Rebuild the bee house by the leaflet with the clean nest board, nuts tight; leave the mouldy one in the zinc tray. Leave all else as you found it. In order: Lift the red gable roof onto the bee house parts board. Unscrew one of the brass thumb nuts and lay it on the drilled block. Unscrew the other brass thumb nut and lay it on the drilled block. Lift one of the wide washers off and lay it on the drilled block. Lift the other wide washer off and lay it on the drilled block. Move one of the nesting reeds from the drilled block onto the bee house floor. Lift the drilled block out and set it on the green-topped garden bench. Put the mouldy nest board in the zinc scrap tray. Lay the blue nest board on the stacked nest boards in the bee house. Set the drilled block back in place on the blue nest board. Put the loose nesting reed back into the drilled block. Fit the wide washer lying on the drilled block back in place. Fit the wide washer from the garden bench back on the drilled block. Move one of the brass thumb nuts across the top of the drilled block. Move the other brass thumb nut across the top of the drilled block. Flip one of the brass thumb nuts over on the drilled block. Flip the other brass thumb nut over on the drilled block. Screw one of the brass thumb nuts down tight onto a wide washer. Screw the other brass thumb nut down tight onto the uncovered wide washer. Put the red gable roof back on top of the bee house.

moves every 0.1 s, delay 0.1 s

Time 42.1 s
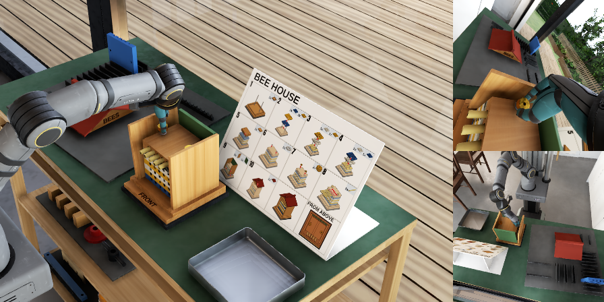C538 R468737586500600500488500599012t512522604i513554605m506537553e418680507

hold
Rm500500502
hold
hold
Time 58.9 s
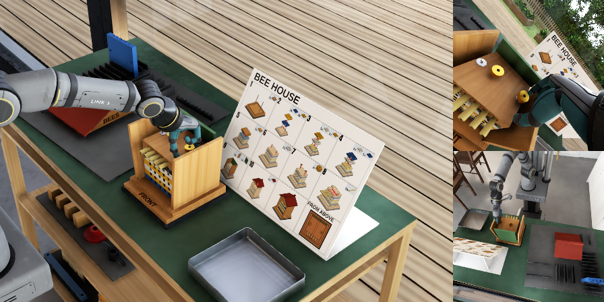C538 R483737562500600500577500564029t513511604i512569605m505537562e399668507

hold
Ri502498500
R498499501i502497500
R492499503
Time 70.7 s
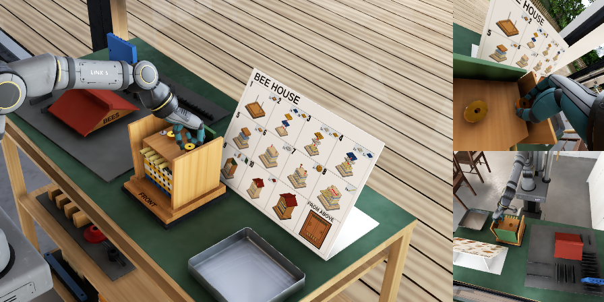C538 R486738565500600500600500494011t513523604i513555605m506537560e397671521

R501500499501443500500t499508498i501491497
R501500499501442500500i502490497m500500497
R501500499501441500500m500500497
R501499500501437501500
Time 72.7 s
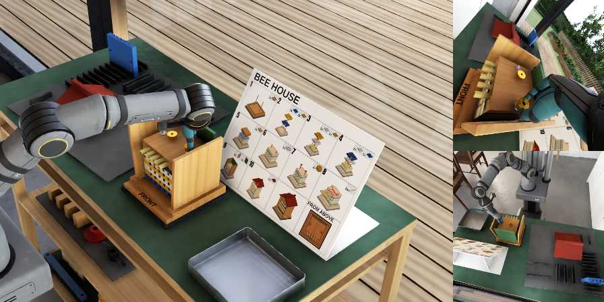C538 R486737565500600499492501600011t513522604i513554605m506537555e422683504

R497497505500526500500
R495499508500532500500
R493502511500537499500
R492503512500541499500t500507499i501494499m500500501
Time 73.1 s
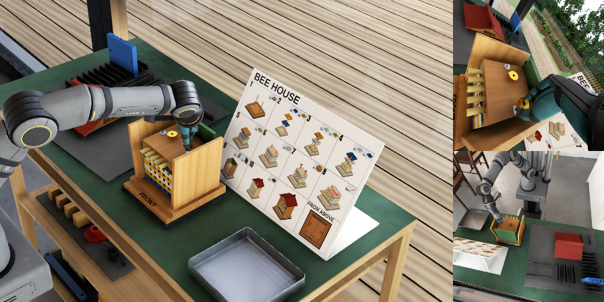C538 R485736567499600499522501598011t513522604i513554605m506537555e414677504

R492503512500541499500t500508498i501493499
R493503511500537500500t500509498i501492498m500501499
R495504509500529500500t500509498i501491498
R497507505500518500500t501510498i502489497m500500498
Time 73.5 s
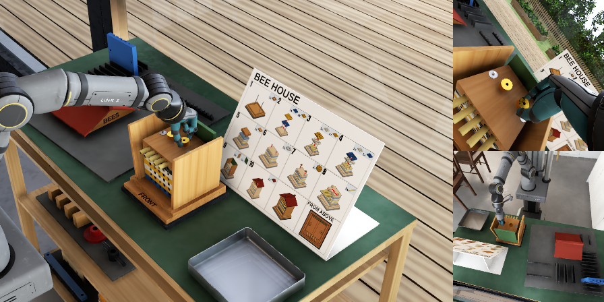C538 R482737571500600500565500576010t512523604i513555605m506537556e403670509

R499508502500509499500t500506499i501494499
Rt500501500i500499500m500500501
Rt500499500i500501500
Rt500498500i500502500
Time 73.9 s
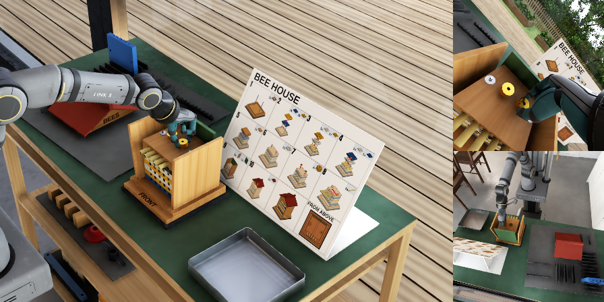C538 R481739572500600500577500564011t512523605i513555605m506537554e401669512

Rt500498500i500502500m500500501
Rt500497500i500503500
Rt500497500i500503500
Ri500503500m500499503
Rt501498500m500499504
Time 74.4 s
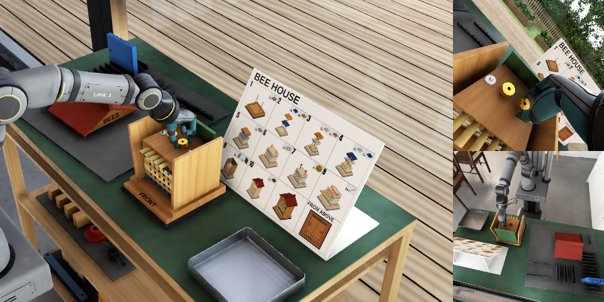C538 R481740572500600500577500564016t512519605i513559605m506537555e401670512

Rm499500505
Ri500501500m499500504
hold
Rm500500502
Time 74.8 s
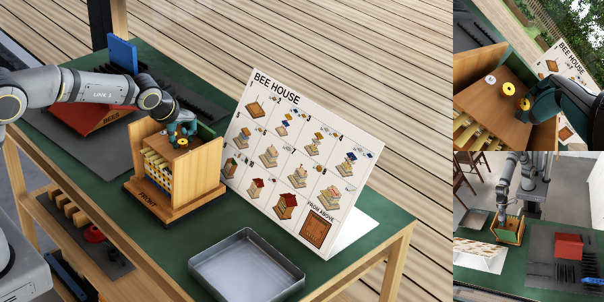C538 R481740572500600500577500564018t513518605i513561606m505537560e401670512

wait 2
R500488500
R500479500
R500479500
hold
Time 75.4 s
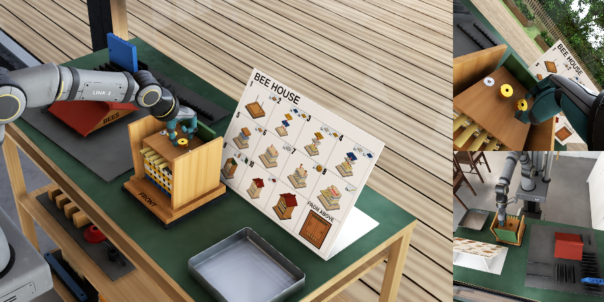C538 R481736572500600500577500564019t513518605i513561606m505536562e400669511

R501496500
R501499500
hold
hold
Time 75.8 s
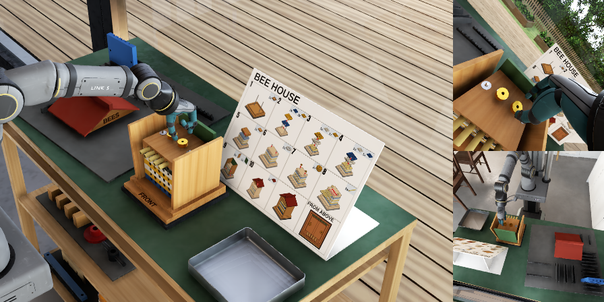C538 R481733572500600500577500564019t513518605i513561606m505536562e399669511

Rt500497501i500504501
Rt500488501i500513501
Rt500479500i500522499
Rt500476498i500523497
Rt500481497
hold
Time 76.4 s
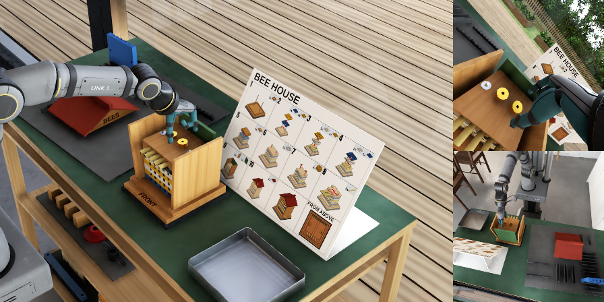C538 R481734572500600500577500564046t513500605i513581605m505537562e399669511

hold
hold
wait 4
R501500498t500509501i500491500
R502501497t500513497i500483491
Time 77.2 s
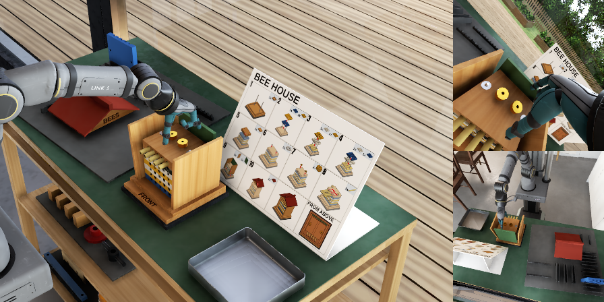C538 R481734572500600500577500564061t513489603i513589604m505537562e399669511

R504501495t500517490i500483488
R504501495t500514487i500489488
R505501494t500511490i501491494
R504502494t501511495i501490499
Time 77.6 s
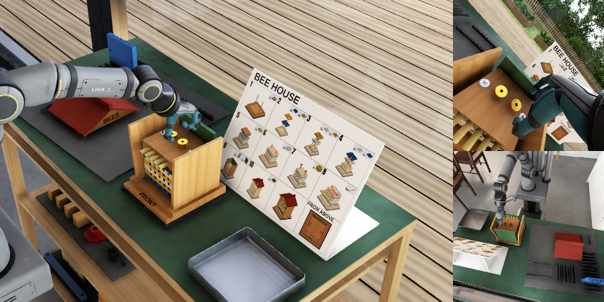C538 R482734571500600500577500564034t513506596i513569593m505537562e400669511

R505502493500500501500t501510498i501495500
R505502493t501505499i501495500
R505502493
R505502493
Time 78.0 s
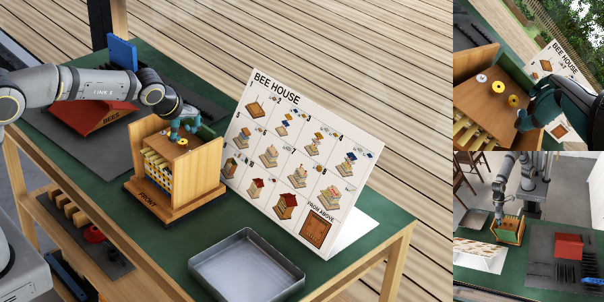C538 R484735569500600500577500564019t514517591i514562592m505537562e400669510

R505502493i500499500
R504501494
R504501495t500501500
R503501496t500499500i500499500
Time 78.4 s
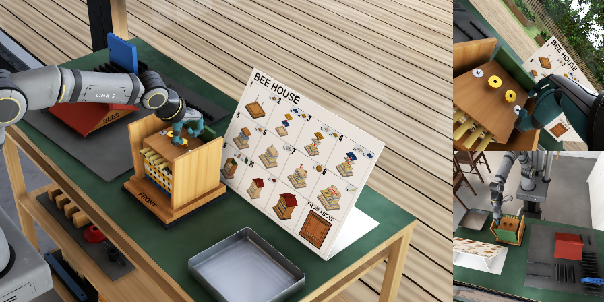C538 R485735566500600500577500564018t514517590i514559592m505537562e401669510

R502501497t500502500i501496499m500500499
Ri500501500m500500501
Ri500501500m500500501
hold
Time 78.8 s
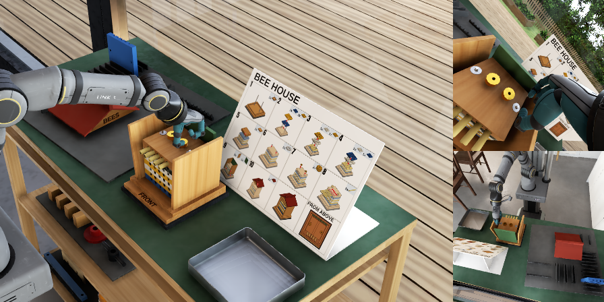C538 R486736565500600500577500564016t514519590i515558591m505537562e402670509

hold
R501511499m500500499
R501521499
R501526499
R500520500
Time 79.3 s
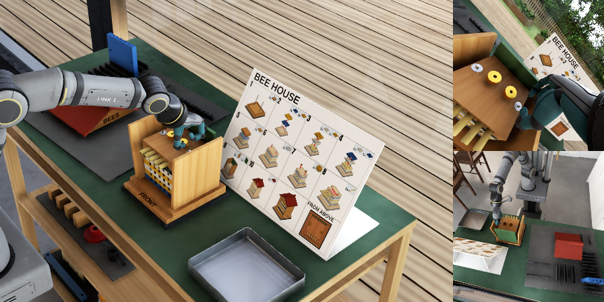C538 R486739565499600500577501564016t514520590i514559591m505537562e402670510

R500512500
hold
hold
Rt500503500i500498500
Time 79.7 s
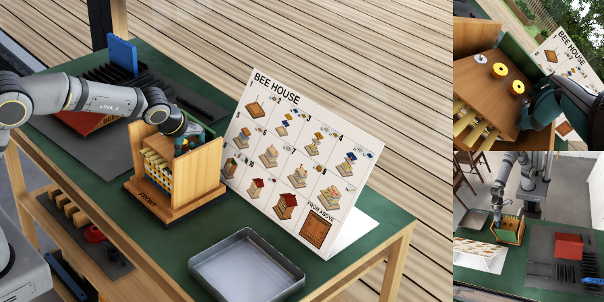C538 R486744565500600500577500564016t514520590i514559591m505537562e404671510

Rt500505500i500495500
R500500499
Ri500496500
Rt501502500i501496500
Ri501496500
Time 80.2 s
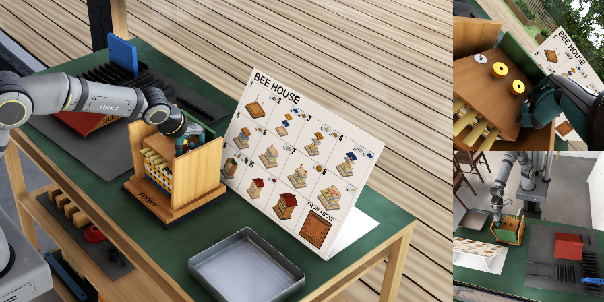C538 R486744565500600500577500564009t514524590i515554591m505536562e404671510

Rt500502500i500496500
Rt500503500i500496501
Rt499500500i499500500
Rt500501499i500498499
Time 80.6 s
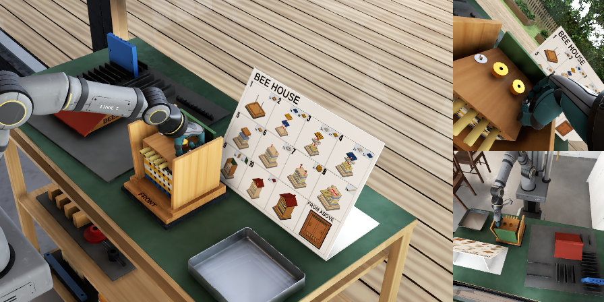C538 R486744565500600500577500564006t514525591i515551592m505536562e404671510

Rt501503497i501496497m500500498
Rt501505497i501494497m500500497
hold
R500498500t500506498m500500497
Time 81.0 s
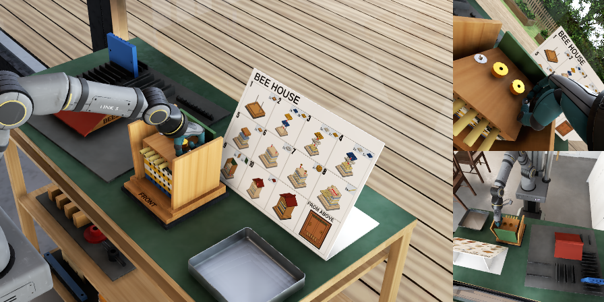C538 R486744565500600500577500564006t515525590i515551591m505537560e404671510

R500496500m500500497
R500493500i501493497
R500491500m500500497
R500491500
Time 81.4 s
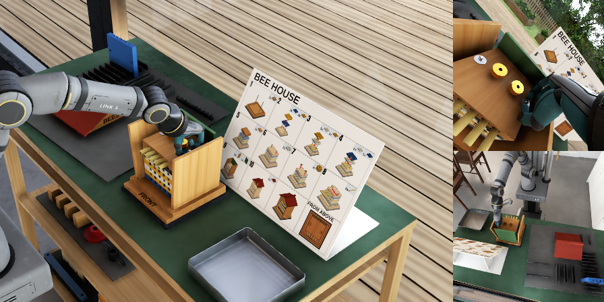C538 R486743565499600500577501564006t514526590i515551592m505537557e403670510

R499492500
R491495497m500500498
R482498495
R479501495
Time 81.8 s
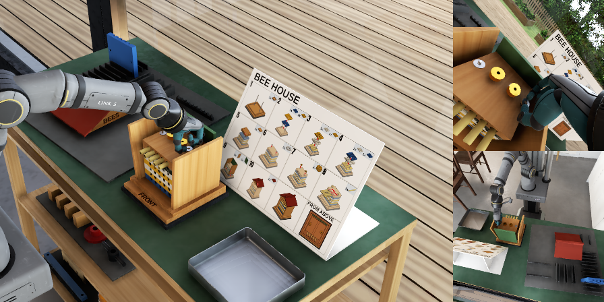C538 R485741565499600500577501564006t514525591i515551592m505537555e402670509

R483505496i501494497m500501499
R490509498500500500500
R496511499t501505498i501495498
R499508500t500502499i500498499
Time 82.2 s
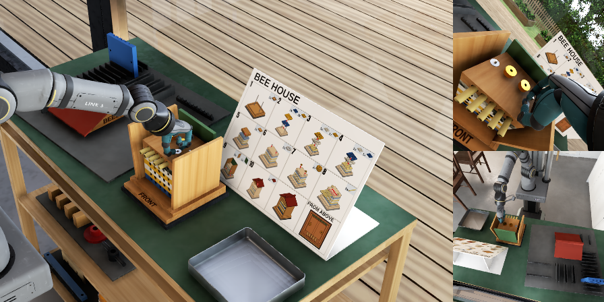C538 R479742563500600500577500564006t514525591i515551592m505537553e397667508

Rt500499500i500501500m500499501
Rt500498500
Rt500497500i500503500
Rt500497500i500503500
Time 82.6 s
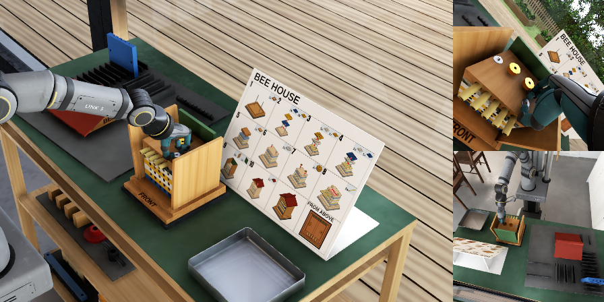C538 R478744563500600500577500564007t514525591i515551592m505537554e397668508

Rt499495500i499507500m500500501
Rt500497500m500500504
Rt500499500i499504500m500500505
Rm500500505
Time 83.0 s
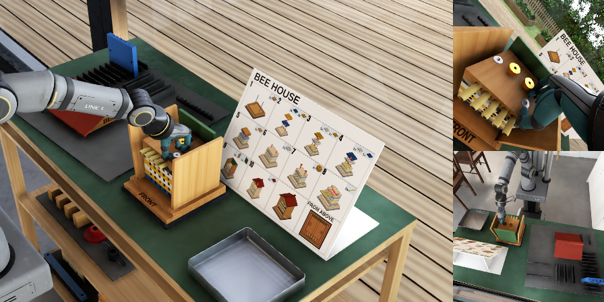C538 R478744563500600500577500564014t514520591i514557592m505536555e397668508

R501498500t500499500i500501500m500500505
R501489500t500499500
R499479503
R494478515
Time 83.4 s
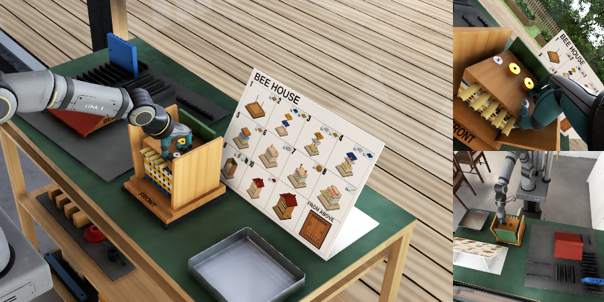C538 R478743563500600500577500564015t514520591i514559592m505536561e397668508

R487483529
R482491542
R480495547
R481497544
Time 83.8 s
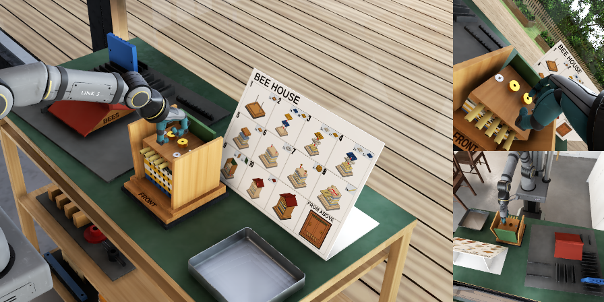C538 R475737572500600500577500564016t514520591i514559592m505536562e395667510

R484497537
R490498523
hold
hold
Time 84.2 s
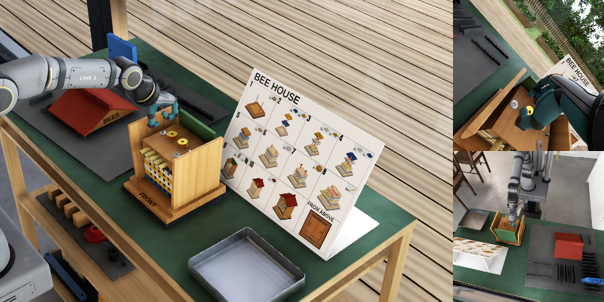C538 R469736585500600500577500564016t514520591i514559592m505536562e395668515

hold
R500510499
R500520499
R500525499
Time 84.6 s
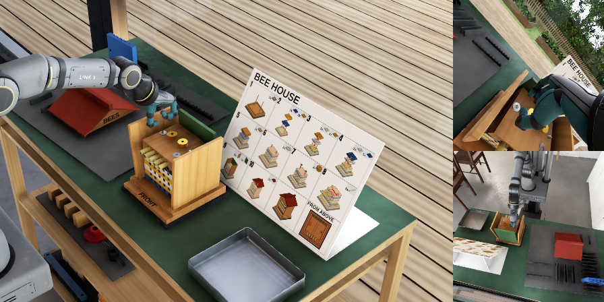C538 R468737586500600500577500564016t514520591i514559592m505536562e395668515

R501520500
R501512500
hold
R500501499
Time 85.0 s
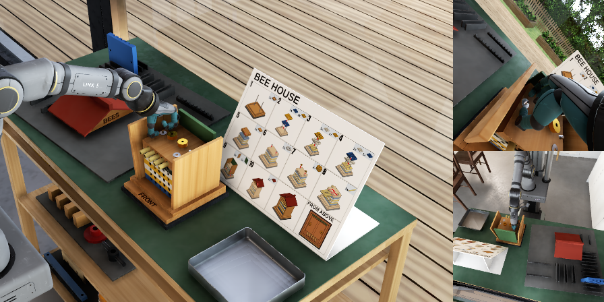C538 R468744586500600500577500564016t514520591i514559592m505536562e397669516

Rt500503500i500497500
Rt501505500i501495500
hold
Ri500495500
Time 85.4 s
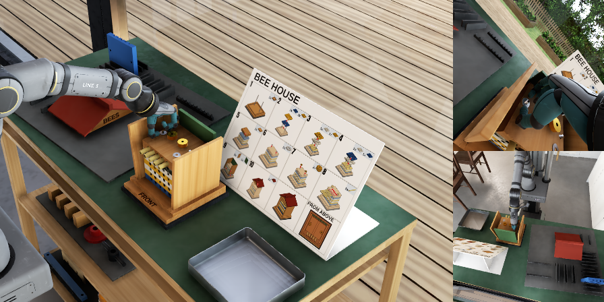C538 R468744586500600500577500564011t514522591i515556592m505536562e397669516

Rt500502500i500495500
Ri500495500
Rt500502500i501495500
Rt500503500i500499500
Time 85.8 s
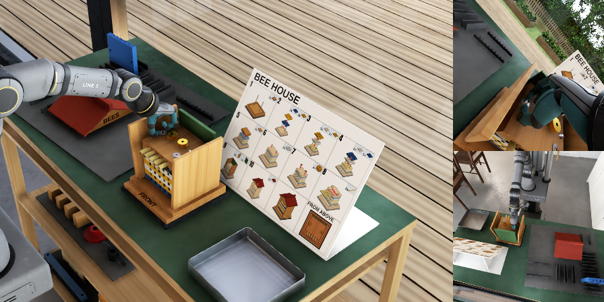C538 R468744586500600500577500564006t515525591i515551592m505536562e397669516

Rt500499499i500499499
Rt500502498i501496498
Rt500504497i501494497m500500497
Rt500505498i501493497
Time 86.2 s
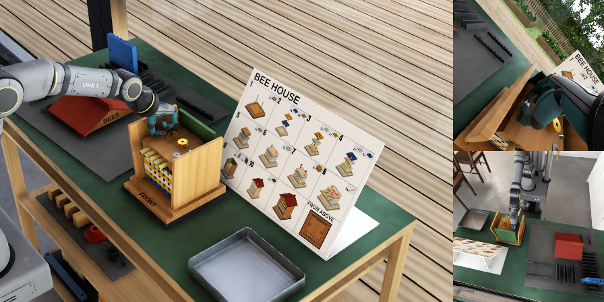C538 R468744586500600500577500564006t515525590i515551592m505536562e397669516

R500499500t501506498
R500498500m500500497
R500496500
R500493500m500500497
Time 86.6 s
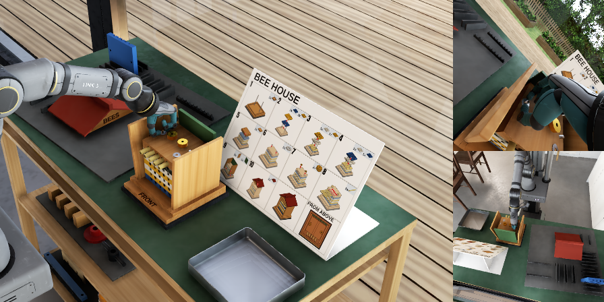C538 R468744586500600500577500564006t515525590i515551592m505536558e397669516

R500491499
R501491499m500500497
R500492498
R497495491t500505498i501495498
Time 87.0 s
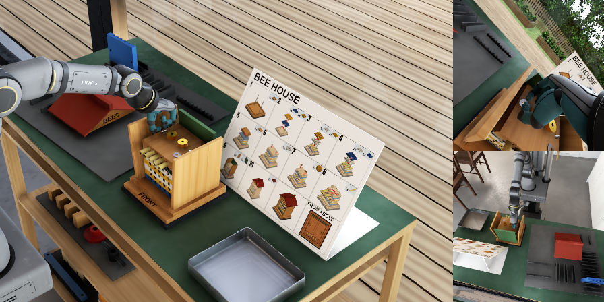C538 R468741586500600500577500564000t515529589i516546590m505536555e396669516

R493498482m500501499
R493500481t499501502i500499502m500500508
Rt500501503i500499503m500500509
Rt500502502
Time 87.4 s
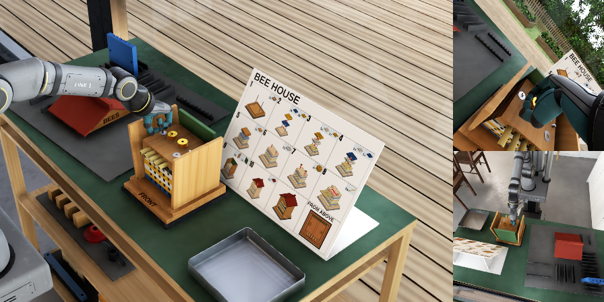C538 R466740581500600500577500564000t515532589i516543590m505536557e393667513

Rt500504501
Rt500505500
R499501498t500502499i500497498m500500499
R498503495t500502498m500500498
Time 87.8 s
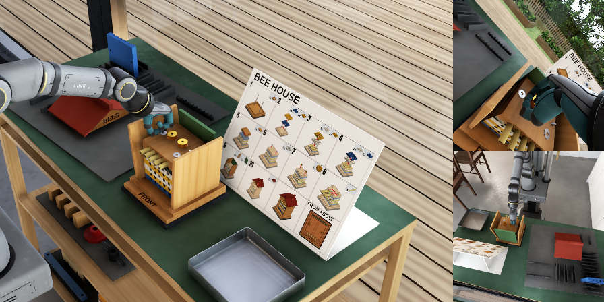C538 R466740580500600500577500564000t515534591i516544592m505536563e393667512

R498507494m500500497
R499510496
R500509499t500500499i500500499
Rt500494501i499507500m500500501
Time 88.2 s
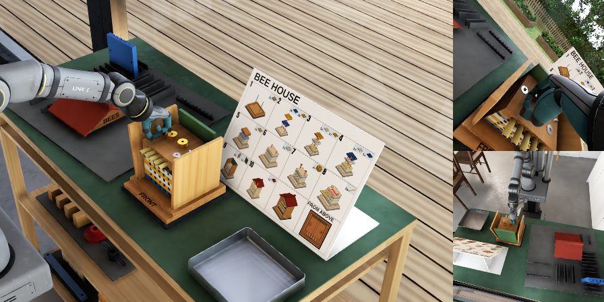C538 R465743579500600500577500564000t515534590i516543592m506537560e393667512

Rt499488500i498514500m500500502
Rt499488501i498514500
Rt500491501m500500502
Rt500496500
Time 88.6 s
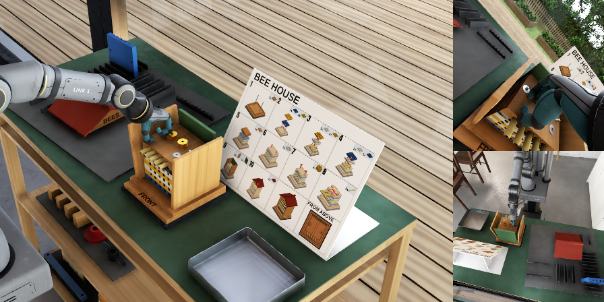C538 R465744579500600500577500564011t514523591i514556591m506536561e393667512

hold
Rt500499499i500501500
R501491499t500499500i500501500
R502478498i500501500
R510473491t500499500
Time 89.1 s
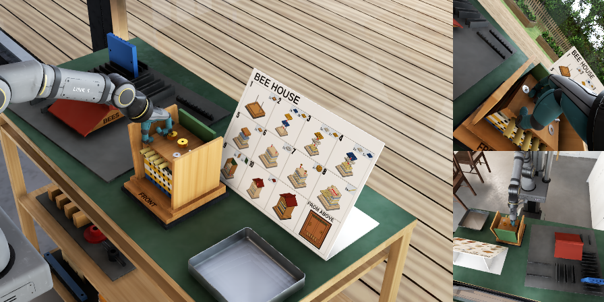C538 R466742579500600500577500564015t514520591i514559591m506536562e393667512

R519478482
R521489481
R514496488
R505499496
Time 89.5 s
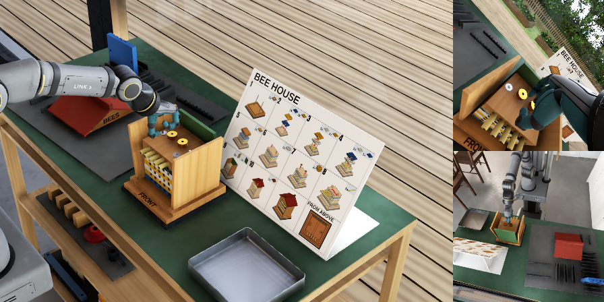C538 R471735574500600500577500564016t514520590i514559591m506536562e392666510

hold
hold
R498506511
R495511523
R493517533
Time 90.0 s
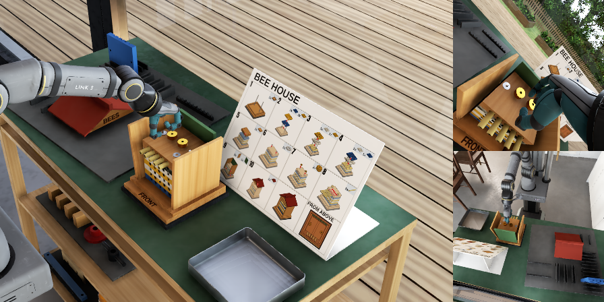C538 R471736574500600500577500564016t514520590i514559591m506536562e393666510

R492517533
R494517524
R497515513
R500510504
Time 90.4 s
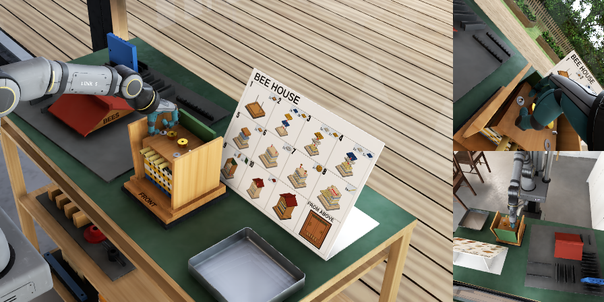C538 R468742585500600500577501564016t514520590i514559591m506536562e396669516

hold
hold
R500500499t500503500i500498500
Rt501505500i501495500
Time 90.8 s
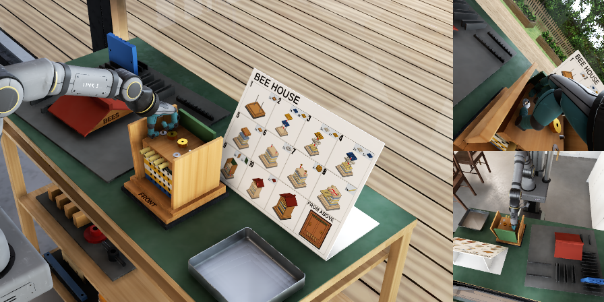C538 R468744586500600500577500564016t514520590i514559591m506536562e397669517

hold
Ri500496501
Rt500502500i500496501
Ri500496500
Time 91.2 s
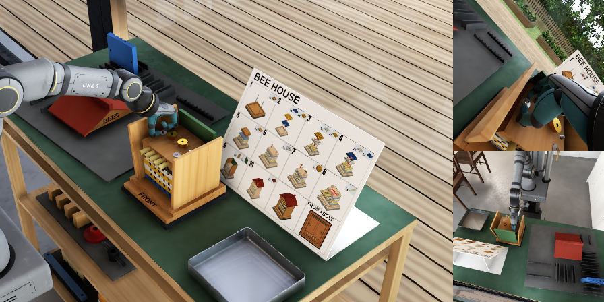C538 R468744586500600500577500564008t515524590i515554591m506536562e397669517

Rt500502500i501495500
Rt500503500i501495500
Rt500499500i500499500
Rt500502498i500497498m500500499
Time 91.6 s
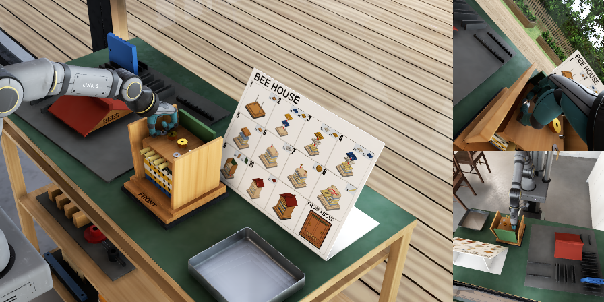C538 R468744586500600500577500564006t515525591i515551592m506536562e397669517

Rt501504497i501495497m500500497
Rt500505497i501494497
Rt500506498i501493497m500500497
R500498500t500506498m500500497
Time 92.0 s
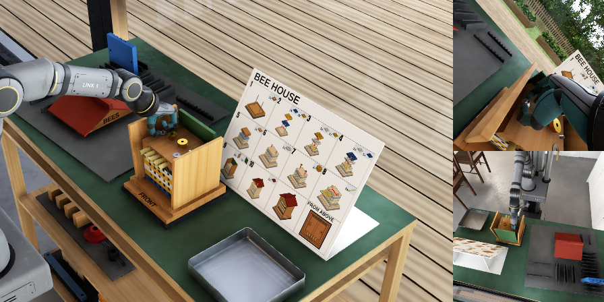C538 R468744586500600500577500564006t515525590i515551592m506537560e397669517

R500496500
R500493499m500500497
R501491499
R501491499
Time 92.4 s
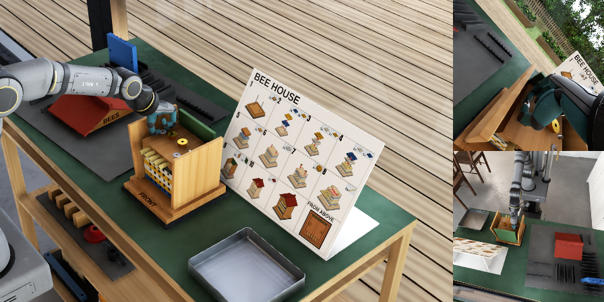C538 R468743586500600500577500564006t514525591i515551592m506537557e397669516

R500492498m500500498
R496495490
R493498482
R492501480m500501498
